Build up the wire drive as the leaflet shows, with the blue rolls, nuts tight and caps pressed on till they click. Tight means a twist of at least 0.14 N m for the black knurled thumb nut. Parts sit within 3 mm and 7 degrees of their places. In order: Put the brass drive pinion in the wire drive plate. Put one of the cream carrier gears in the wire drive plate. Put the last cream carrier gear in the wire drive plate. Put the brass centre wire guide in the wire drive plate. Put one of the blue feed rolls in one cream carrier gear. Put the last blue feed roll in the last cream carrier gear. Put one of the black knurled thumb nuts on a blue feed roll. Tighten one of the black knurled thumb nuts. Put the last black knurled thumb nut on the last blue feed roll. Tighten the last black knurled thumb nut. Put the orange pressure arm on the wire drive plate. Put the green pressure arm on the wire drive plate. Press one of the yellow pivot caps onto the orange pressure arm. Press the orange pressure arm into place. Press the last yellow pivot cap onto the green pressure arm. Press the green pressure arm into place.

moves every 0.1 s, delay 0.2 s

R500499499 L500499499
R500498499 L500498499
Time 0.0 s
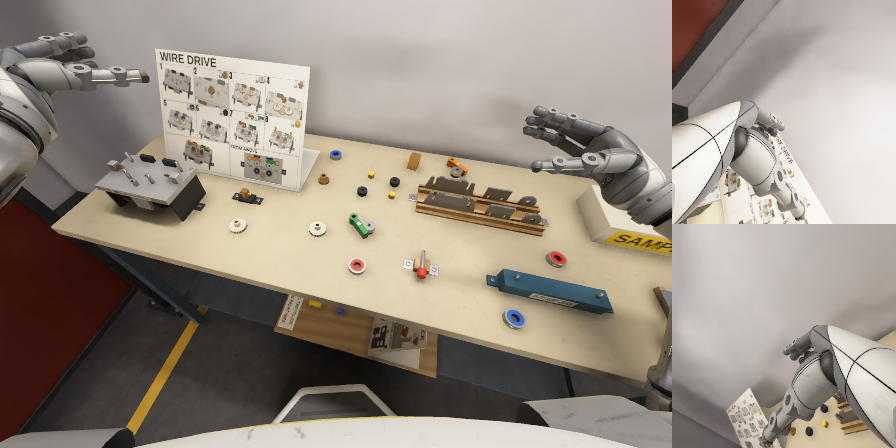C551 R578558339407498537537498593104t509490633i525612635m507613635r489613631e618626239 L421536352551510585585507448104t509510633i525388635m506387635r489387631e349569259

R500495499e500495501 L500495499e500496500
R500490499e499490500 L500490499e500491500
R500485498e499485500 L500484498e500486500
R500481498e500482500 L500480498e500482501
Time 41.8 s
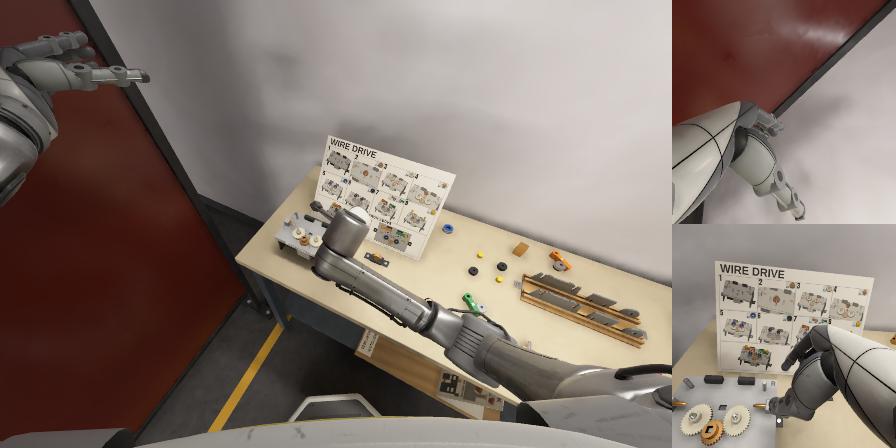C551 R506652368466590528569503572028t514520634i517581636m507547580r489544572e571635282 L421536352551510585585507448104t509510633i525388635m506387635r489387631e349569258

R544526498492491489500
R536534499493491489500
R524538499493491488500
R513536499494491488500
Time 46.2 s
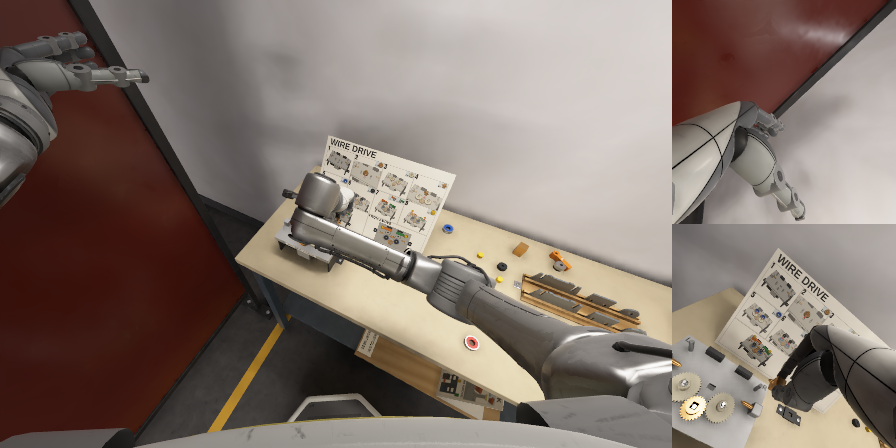C551 R497648374501600500546499589002t516536634i518561635m507548568r489546560e558620305 L421536351551510585585507448104t509510633i525388635m506387635r489387631e349569258

R477527504t502517494
R492528501t502517494
R499522500t502517494
R502512499t502517494
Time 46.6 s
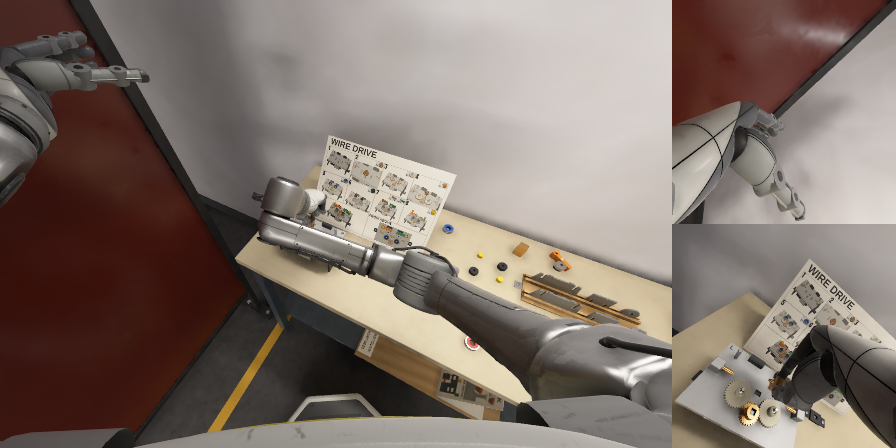C551 R481656377503600500547499588002t516536634i518561635m507548568r489546560e543617307 L421536351551510585585507448104t509510633i525388635m506387635r489387631e350569258

R502504498t502517494
Rt502517494
Rt502517495
Rt501517495
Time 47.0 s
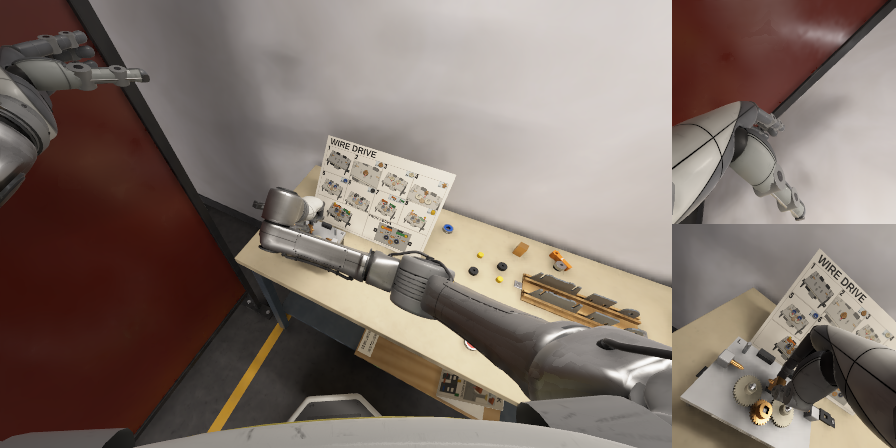C551 R480662377502600500547499589002t516536634i518561635m507548568r489546560e541618306 L421536351551510585585507448104t509510633i525388635m506387635r489387631e349569258

R502501500499500500500t501517495
R502504500498500500500t502517494
R501505499t502517494
R501504498t502517494
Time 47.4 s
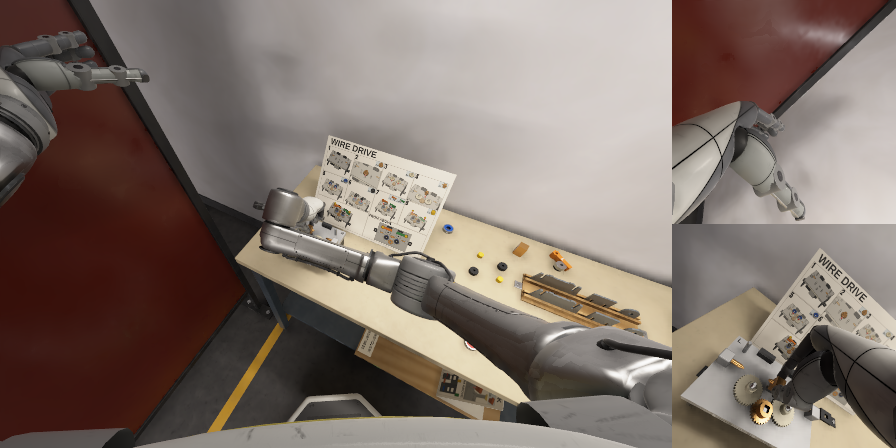C551 R480663378502600500546499589002t516536634i518561635m507548568r489546560e542618306 L421536351551510585585507448104t509510633i525388635m506387635r489387631e350569258

R501503498t501517494
R501503499t501517494
R501503499t501517494
R501503499t501517494
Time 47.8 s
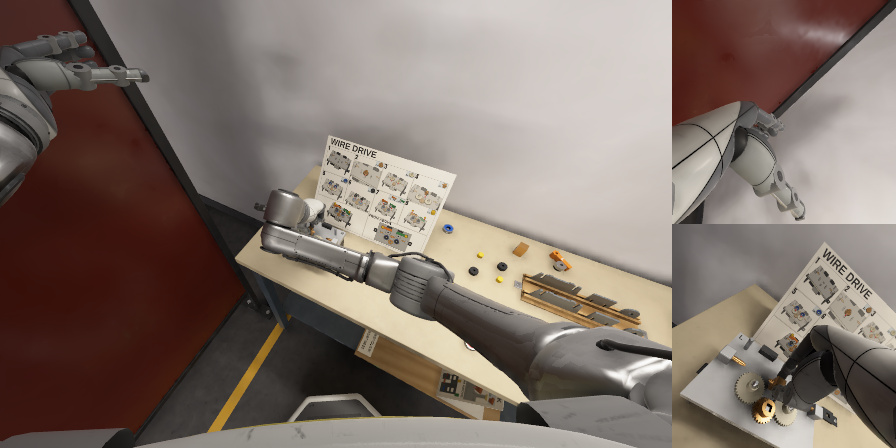C551 R480665377502600499546500589002t516536634i518561635m507548568r489546560e541618305 L421536351551510585585507448104t509510633i525388635m506387635r489387631e350569258

Rt501517495
Rt501516495
Rt501517495
Rt501517495
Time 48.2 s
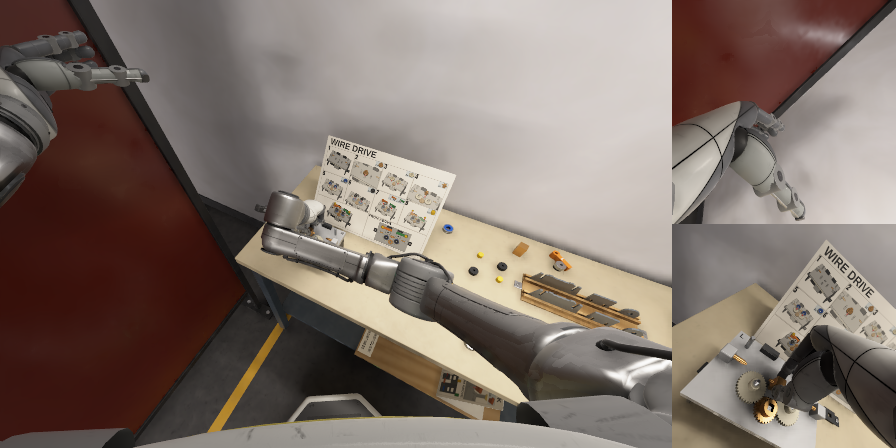C551 R480666378502600499546500589002t516536634i518561635m507548568r489546560e541618305 L421536351551510585585507448104t509510633i525388635m506387635r489387631e350569259

Rt501513496i502487495
R501500499t500504499i500496499
R501499499t500499500i500501500
R501498499
R501497499t500499500i500501500
R501495499
R501492499t500497500i500502500
R501489499i500503499
R501488499
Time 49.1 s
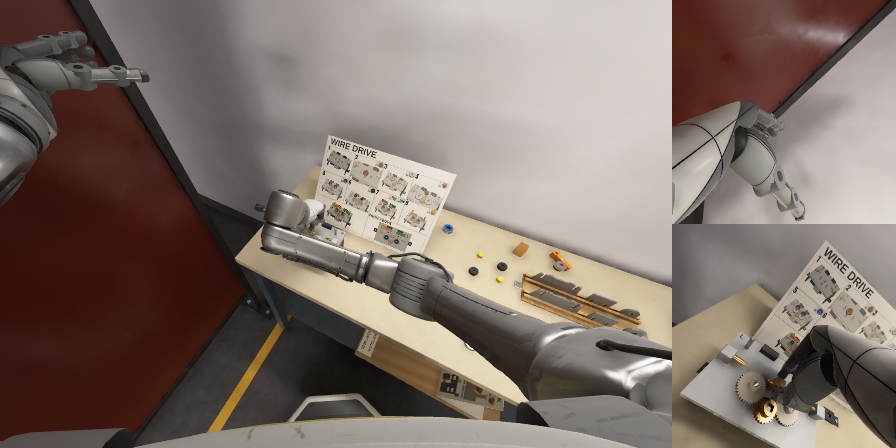C551 R480665377502600499546500589005t516534634i517563636m507548568r489546560e541618305 L421536351551510585585507448104t509510633i525388635m506387635r489387631e350569258

R501491499t500500499i499504500m500500502r500498504
Rt500501500m500499508r500497507
Rt500502500m500499506r500497507
Rm500497506r500499506
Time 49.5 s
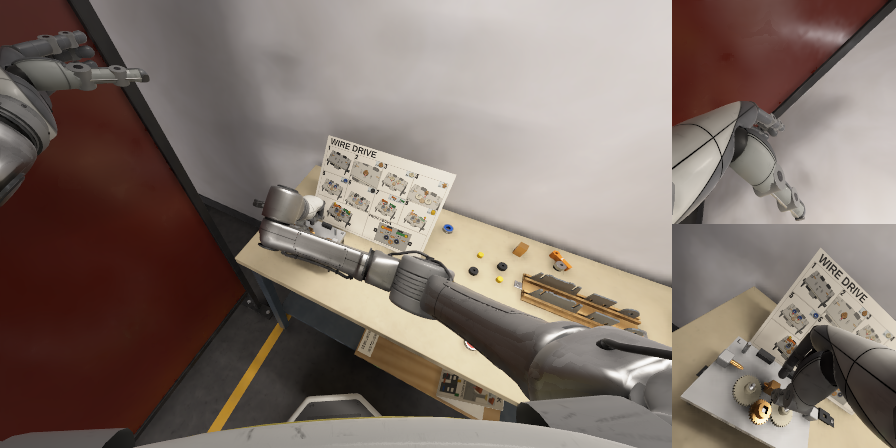C551 R480661378502600499546500589009t515532634i517566635m507548568r489546561e541618306 L421536351551510585585507448104t509510633i525388635m506387635r489387631e350569259

R502498498t500498500i500502500m500498504r500500504
R505489494501500501500t499494500i500506500r500500503
R509479488501500503500t499491500i500509500m500500502r500500502e515503500
R520474479502500504500t498490500i499511500m500501502
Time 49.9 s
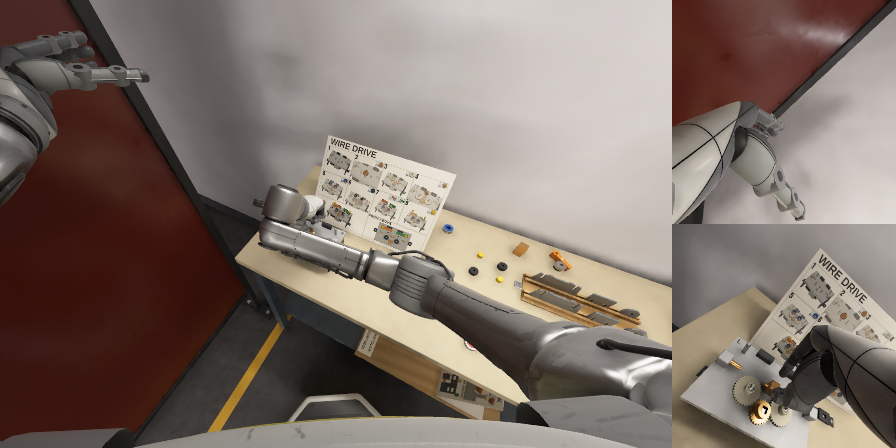C551 R480661377502600499546500589008t516533634i517569636m507545576r489543569e541618306 L421536351551510585585507448104t509510633i525388635m506387635r489387631e350569258

R531474471502500505500t498489500i499511500
R541477466502500505500t498489500i499511500m499502502
R546480466502500504500t498489500i500511500
R549484469502500504500t499491500i501509500e546513479
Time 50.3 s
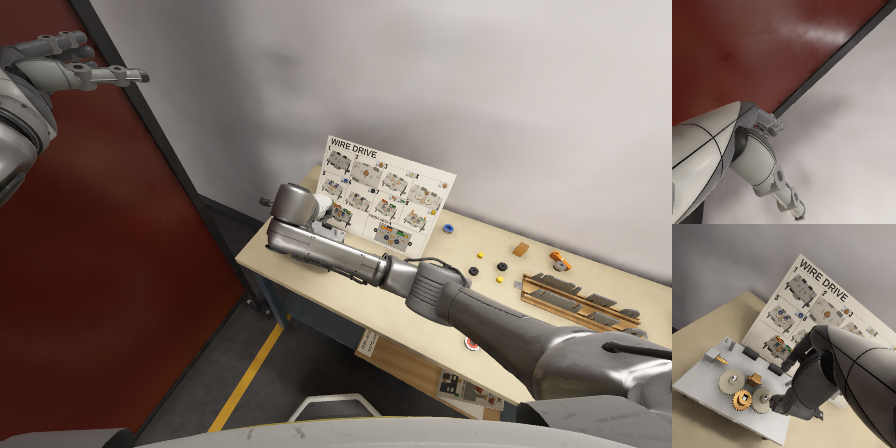C551 R487652370496600502546500589026t514521634i516581636m507546579r489543571e552622303 L421536351551510585585507448104t509510633i525388635m506387635r489387631e350569258

R552486472501500504500e549510478
R554489476501500504500i500502500e550508476
R557491480501500504500e551506472
R558493484502500505500e552502470
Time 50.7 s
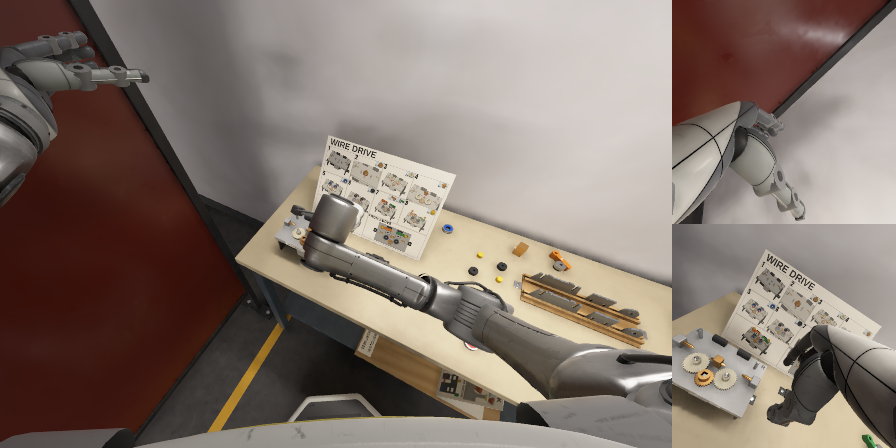C551 R505645358489599505546500589044t512510634i517593636m506547580r489543571e571629293 L421536351551510585585507448104t509510633i525388635m506387635r489387631e349569258

R559495487502500505500e553498468
R560497492502500504500e553494467
R560499497502500504500e551489466
R559501502502500505500e549486466
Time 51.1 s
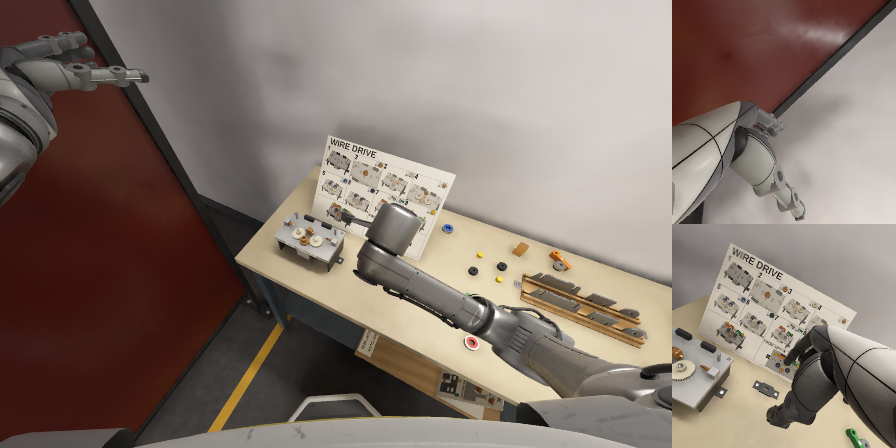C551 R528642351482598508546501589045t512509634i516593636m506547580r489543571e593630280 L421536352551510585585507448104t509510633i525388635m506387635r489387631e349569258

R559503505502500505500e546483466
R559505511503500505500e540482468
R557507515503501505500e534481473
R555511520503501505500e528482479
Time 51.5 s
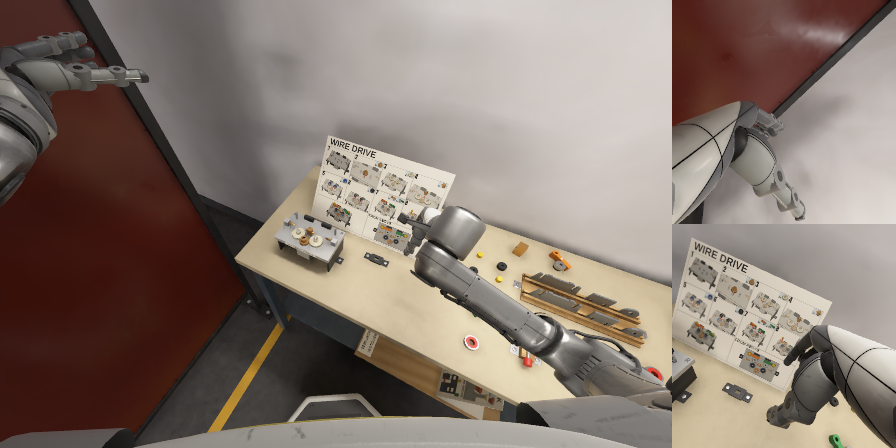C551 R552642352475596510545502589045t512509634i516593636m506547580r489543571e613625266 L421536352551510585585507448104t509510633i525388635m506387635r489387631e349569258

R552513524503500505500
R549515528503500505500
R546517530503501504500
R543521533503501504500
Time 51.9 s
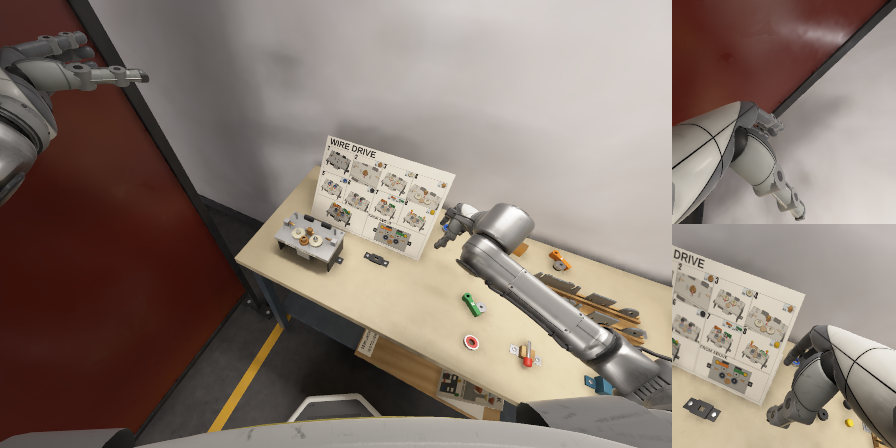C551 R574646360468594513545503589045t512509634i516593636m506547580r489543571e625617257 L421536352551510585585507448104t509510633i525388635m506387635r489387631e349569259

R540524535503500505500
R536526537504500505500
R532530537504501505500
R527535536503501504500
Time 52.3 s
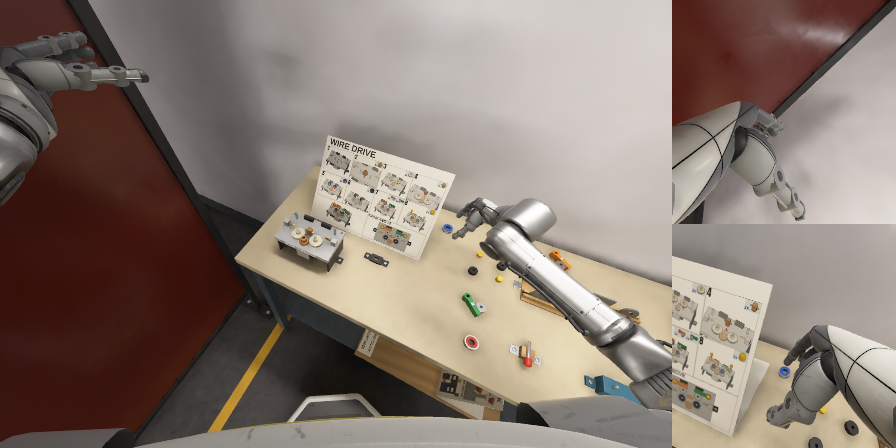C551 R590653372463591516545503589045t512509634i516593636m506547580r489543571e628613259 L421536352551510585585507448104t509510633i525388635m506387635r489387631e349569259

R522538533503501504500
R516539527503501504500
R511538519503501504500e484503525
R505533511503500504500e487502519
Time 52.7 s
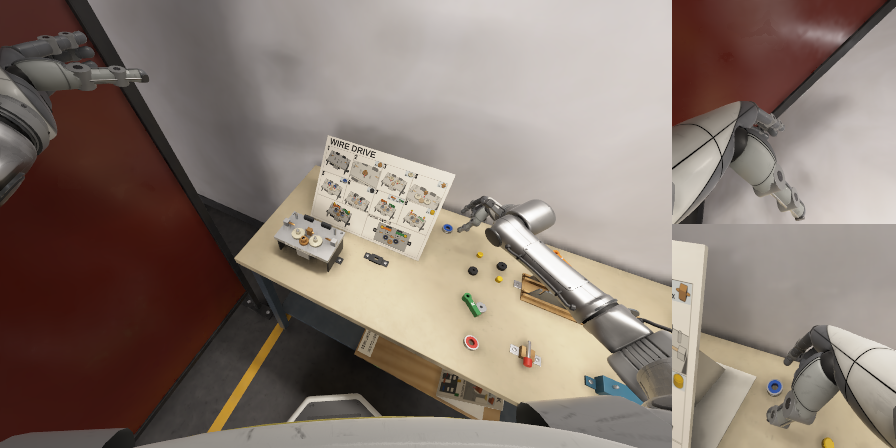C551 R603668389455587519544503590045t512509634i516593636m506547580r489543571e624614268 L421536352551510585585507448104t509510633i525388635m506387635r489387631e349569258

R502526505503500504500
R499516501
hold
hold
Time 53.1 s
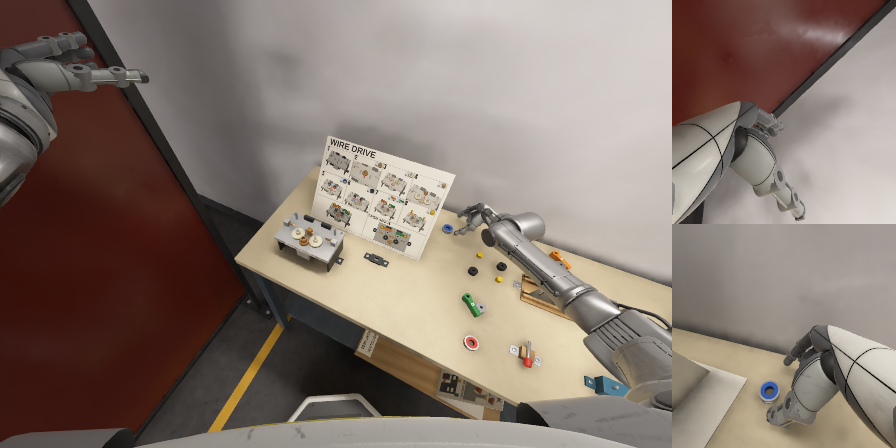C551 R607682395449583522544503590045t512509634i516593636m506547580r489543571e620614275 L421536351551510585585507448104t509510633i525388635m506387635r489387631e349569258

hold
hold
R500499499
hold
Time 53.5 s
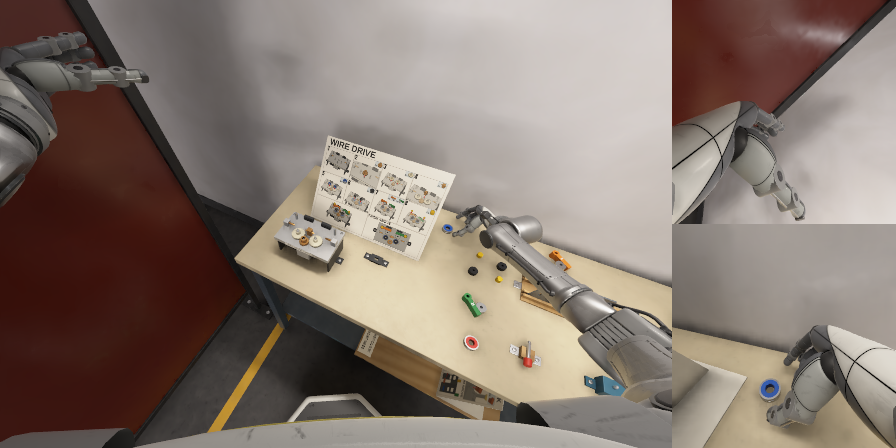C551 R606683395449583523544502590045t512509634i516593636m506547580r489543571e619615276 L421536351551510585585507448104t509510633i525388635m506387635r489387631e349569258

R499499499
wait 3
R497503500t500501500i500497500
R493508502t500503500i500496500
R492511503i500496500
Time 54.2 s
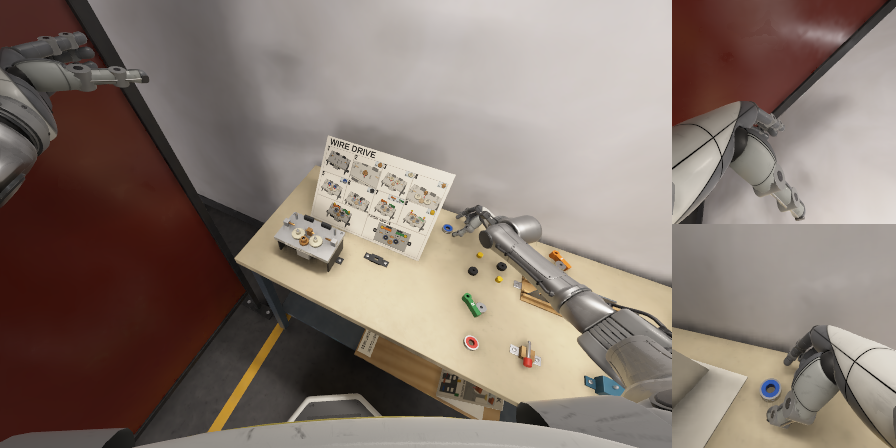C551 R606683395449583523544502590045t512509634i516593636m506547580r489543571e619615276 L421536352551510585585507448104t509510633i525388635m506387635r489387631e349569258

R493510502i500496500
R494508501t500502500i500495500
R495506501i500495500
R496504501t500502500i500495500
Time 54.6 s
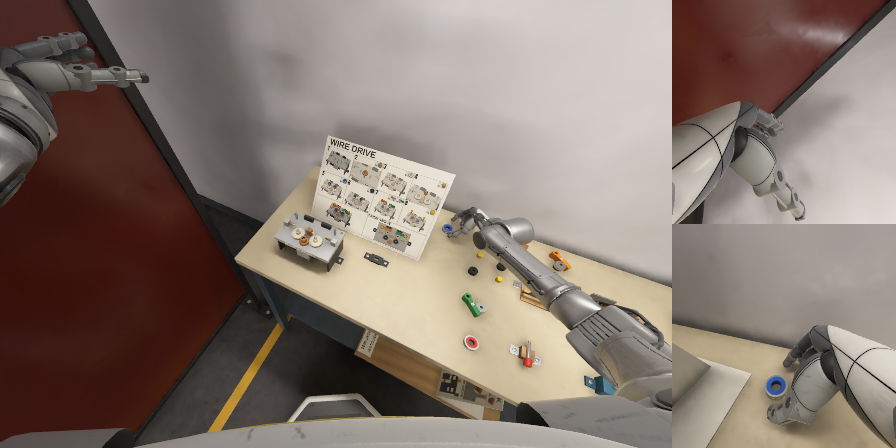C551 R603688397449583523544502590040t512511634i516589636m506547580r489543571e616617278 L421536352551510585585507448104t509510633i525388635m506387635r489387631e349569258

R498503500i500495500
Rt500502500i500495500
R499500499t500502500i500494500
Rt501503500i500494500
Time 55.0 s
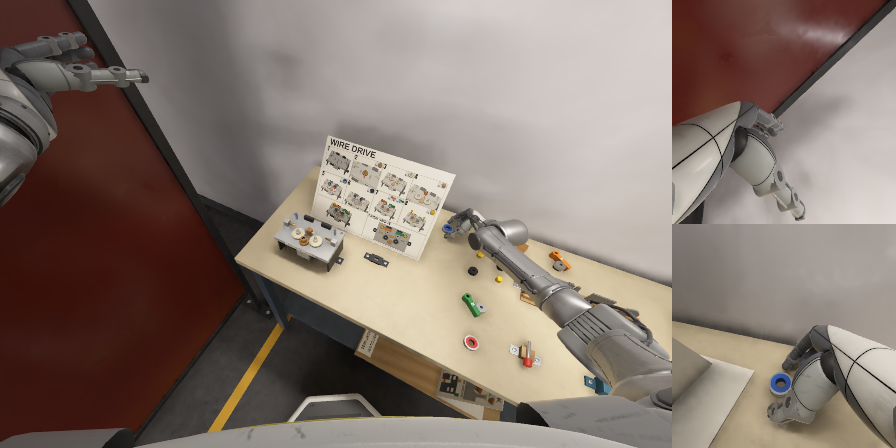C551 R602690397449583523544502590036t512513634i516583636m506547580r489543571e613618279 L421536351551510585585507448104t509510633i525388635m506387635r489387631e349569258

Rt501504500i500494500
R500500500t501504500i500494500
Rt501505500i500494500
Rt501505500i500494500
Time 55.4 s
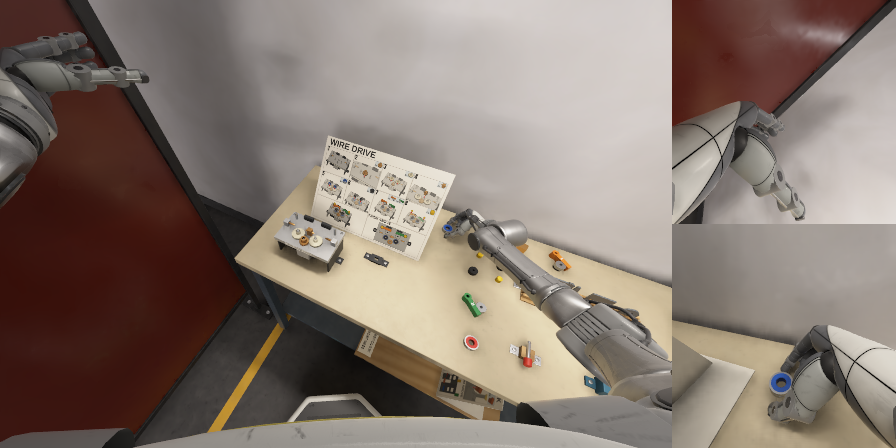C551 R602690397449583523544502590031t513515634i517576636m506547580r489543571e613618280 L421536352551510585585507448104t509510633i525388635m506387635r489387631e349569258

Rt501505500i500493500
Rt501506500i500493500
Rt500502500i500497499
R500498499t501508499i501492497m500500499r500500499
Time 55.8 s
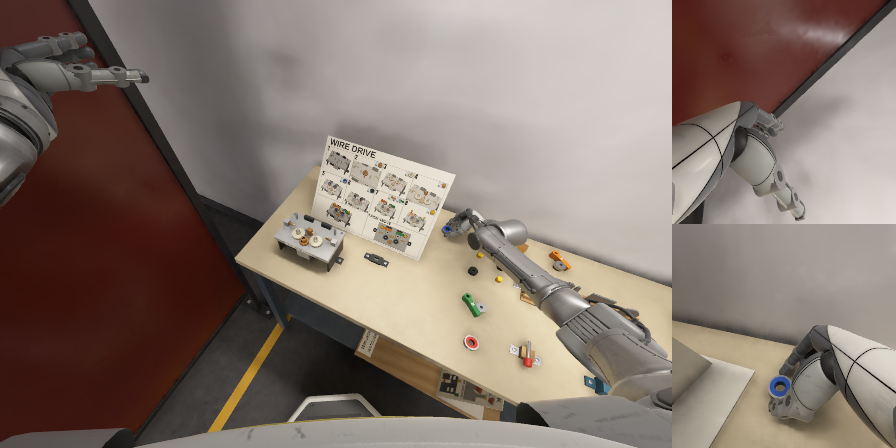C551 R602690397449583523544503590023t513519634i517570636m506547580r489543571e613618280 L421536352551510585585507448104t509510633i525388635m506387635r489387631e349569258

R499488498t501515497i502486495m500500496r500500497
R499475496t501517497i502484495
R496463490500499500500t500511498i501490497m500500497r500500497
R492457482500498500500t501512498i502488497m500500497r500500497
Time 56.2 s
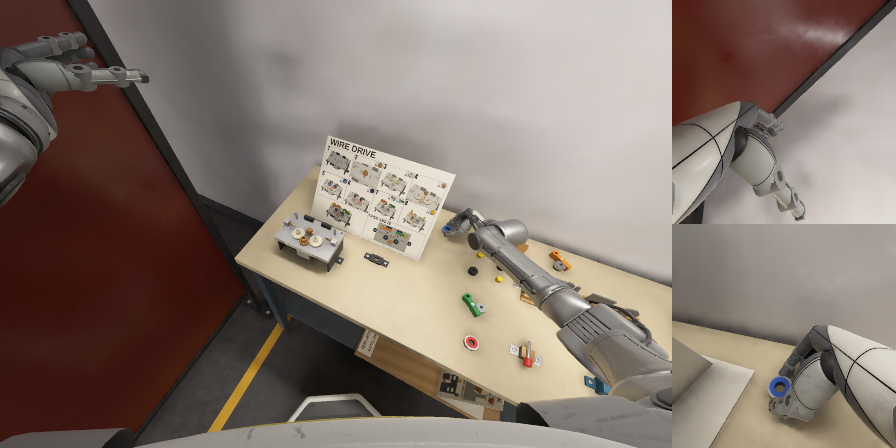C551 R601689397449583523544502590021t514520634i517567636m506548579r489543570e614618279 L421536352551510585585507448104t509510633i525388635m506387635r489387631e349569258

R486455474500498501500t501514498i502487496m500500497r500500497
R481458468500498501500t501516497i503485495m500500497r500500497
R476463464500497501500t501517496i503483494m500500497r500501497
R472468462500497501500t501518496m500500497r500501497
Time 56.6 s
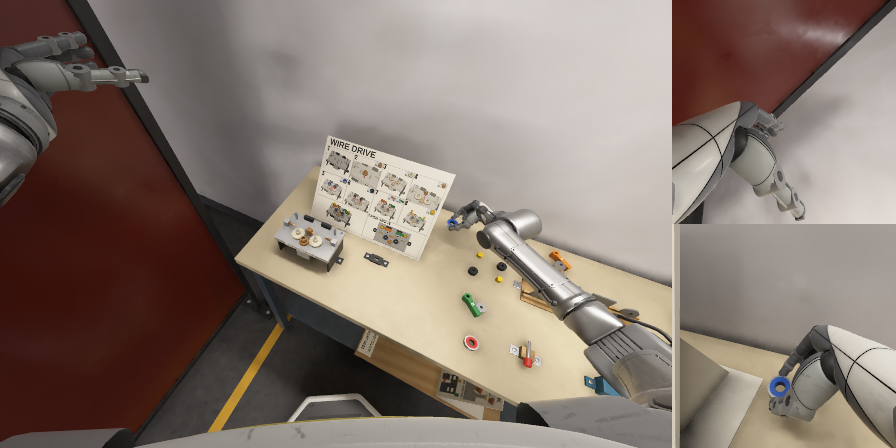C551 R598673391449583522543502590021t514520634i517568636m507548575r489543566e621617269 L421536351551510585585507448104t509510633i525388635m506387635r489387631e349569258

R468472462500497501500t501518496i502483494m500500497r500501497
R465475462500497501500t501518497m500500497r500501498e505502476
R462478463t501518497m500500497e501503479
R460480464499497501500t501518497m500501498r500502499e497506483
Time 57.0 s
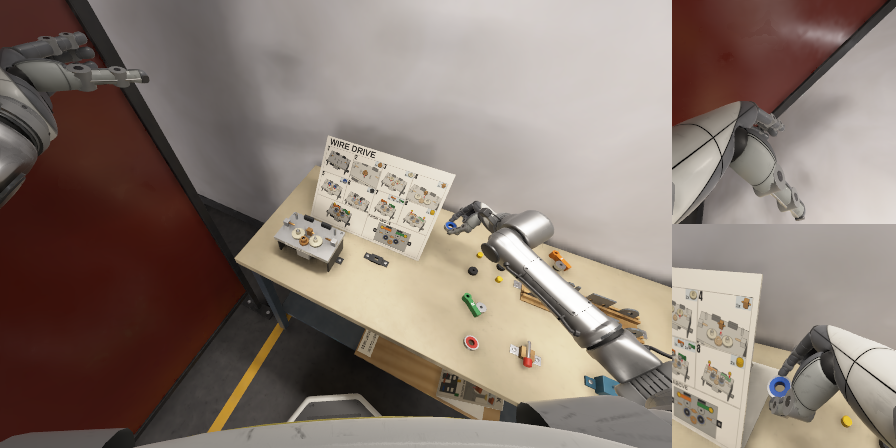C551 R588659376449583521541502591021t514520634i518567636m507548571r489544562e625618255 L421536352551510585585507448104t509510633i525388635m506387635r489387631e349569258

R456482467499497501500t501518496e491510487
R453485469500497501500t501518496e487513491
R451487473500497501500t501518496
R449489476t501518497
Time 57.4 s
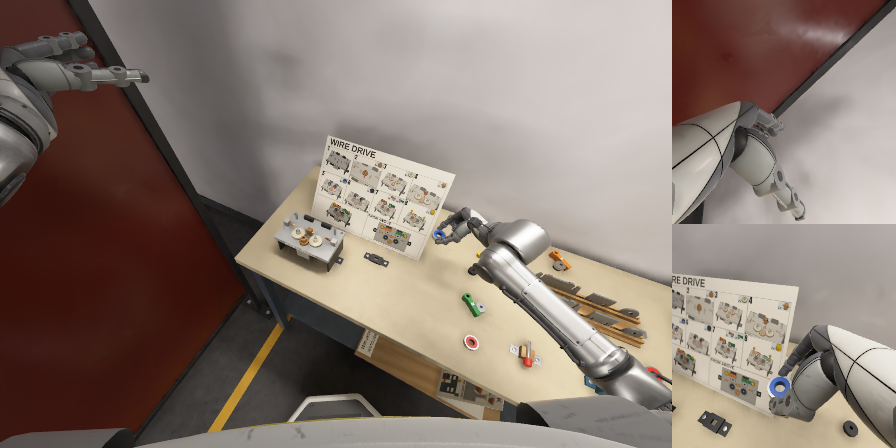C551 R572651362448583520538502592021t514520634i517567635m507549568r489546561e623620247 L421536352551510585585507448104t509510633i525388635m506387635r489387631e349569259

R447491480499497500500t501518497
R446493484500497500500t501518497
R445496489500497501500t501518496
R444497493t501518496e464518519
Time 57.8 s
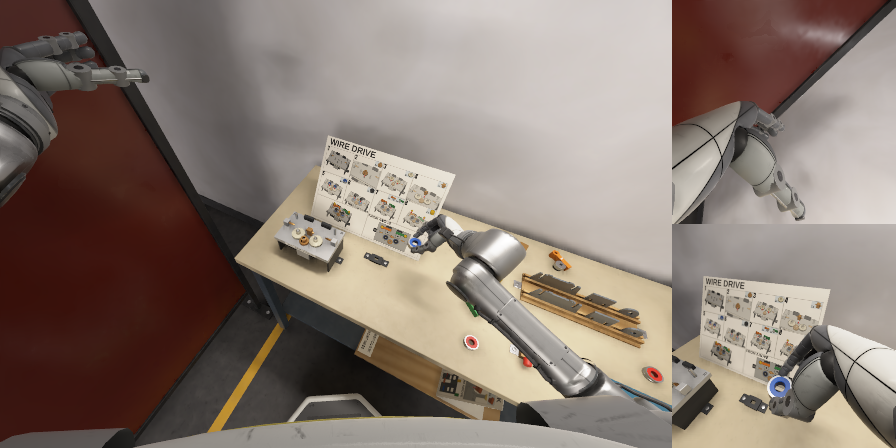C551 R551646352447583518536502593021t514520634i517567635m507549568r489547560e614628246 L421536352551510585585507448104t509510633i525388635m506387635r489387631e349569259

R445500498499498500500t501518496
R445501503500497500500t501518497
R446503509t501518497
R447505513500498501500t501518497e459508527
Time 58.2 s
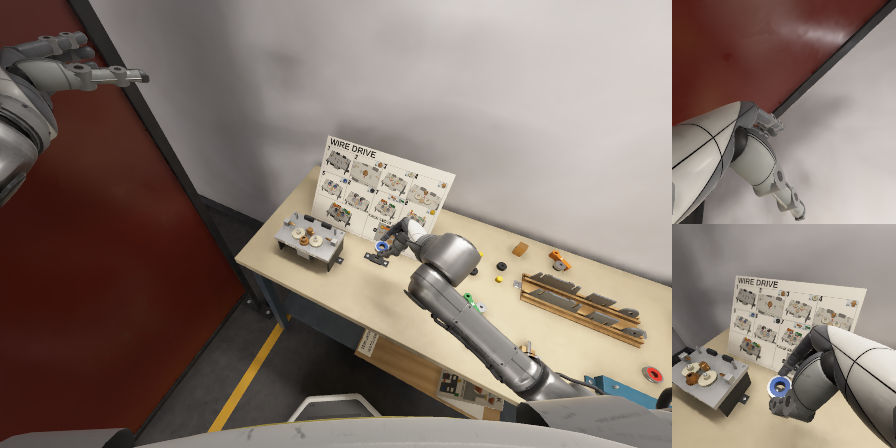C551 R528645349447583517533502594021t514520634i517567635m507549568r489547560e600636253 L421536352551510585585507448104t509510633i525388635m506387635r489387631e349569259

R449508517500498501500t501518497e461505529
R452510521500498500500t501518496e463502529
R455513525500498500500t501518496e463499529
R460514528500498500500t501518496e468495529
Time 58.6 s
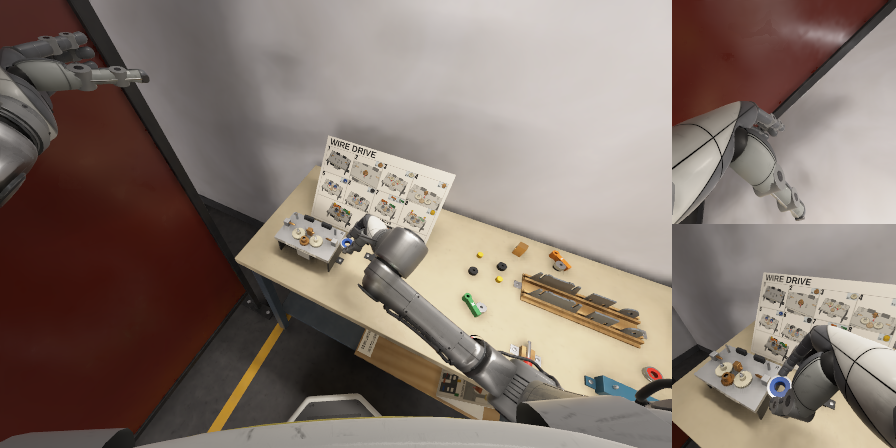C551 R506648355446583515530503595021t514520634i517567635m507549568r489547560e583640263 L421536352551510585585507448104t509510633i525388635m506387635r489387631e349569259

R468517527500498501500t501518497e484491531
R478517524501498501500t501518497e493489529
R489517517t501518497e497493518
R496515510500499501500t502518497
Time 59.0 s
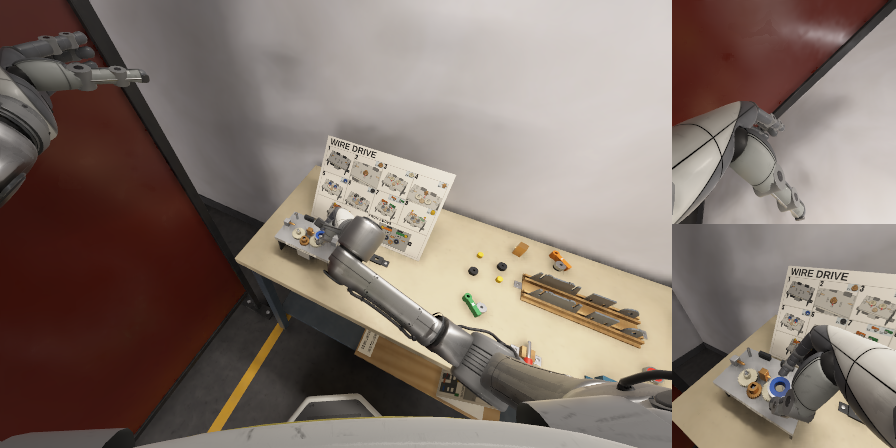C551 R489654366446583513527503596021t514520634i517567635m507549568r489547560e571638276 L421536352551510585585507448104t509510633i525388635m506387635r489387631e350569259

R500509504500499501500t502518496
R501502500t502518496
Rt502518497
Rt502518497
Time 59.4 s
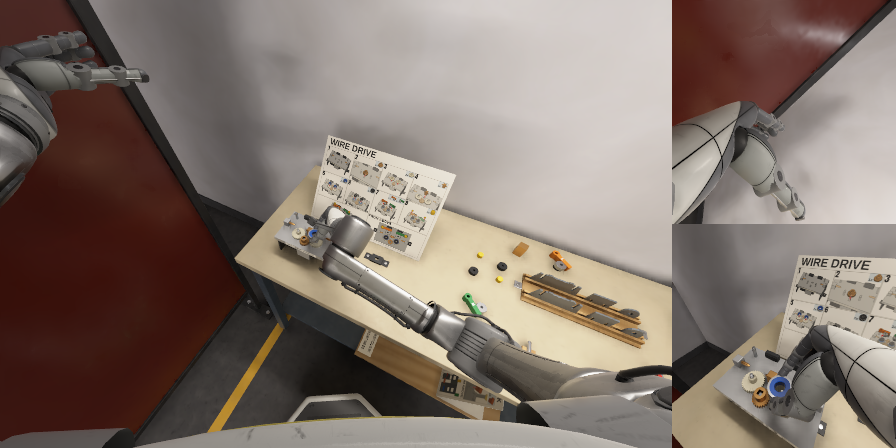C551 R485660371445583512525503597021t514520634i517567635m507549568r489547560e570636280 L421536351551510585585507448104t509510633i525388635m506387635r489387631e349569258

Rt502518497
Rt502518497
R502499500t502518497
R503499500t502518496
Rt502519496
